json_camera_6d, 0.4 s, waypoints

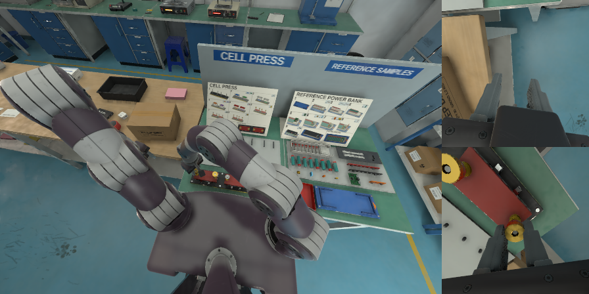R -135 123 776, 0 52 85, -66 64 -39, 26. L -349 68 721, 12 41 91, -39 86 -33, 39. Base. Camera 1639, 0 -53 -85
{"right": {"position": [-0.135, 0.123, 0.776], "rotation": [0.747, 0.566, -0.347, -0.664, 0.636, -0.392], "gripper": 0.026}, "left": {"position": [-0.349, 0.068, 0.721], "rotation": [0.914, 0.311, -0.262, -0.388, 0.859, -0.333], "gripper": 0.039}, "base": [0.000, 0.000, 0.000]}

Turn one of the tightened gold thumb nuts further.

{"right": {"position": [-0.134, 0.124, 0.776], "rotation": [-0.031, 0.850, -0.526, -1.000, -0.026, 0.018], "gripper": 0.019}, "left": {"position": [-0.349, 0.067, 0.721], "rotation": [0.914, 0.311, -0.262, -0.388, 0.859, -0.333], "gripper": 0.039}, "base": [0.000, 0.000, 0.000]}
